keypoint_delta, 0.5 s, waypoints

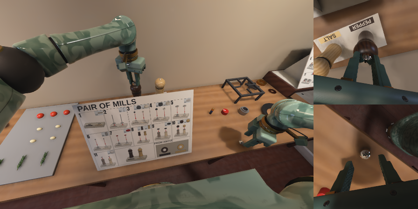R 412 486 195, 0 100 0, -51 0 -86, 50. L -106 339 415, 0 100 0, -95 0 31, 24. Base. Head -9 51. Camera 545, 0 77 63, 100 0 0

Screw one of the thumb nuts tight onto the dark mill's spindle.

R500500500 L500500500538499506463499495 B500500500 E500500
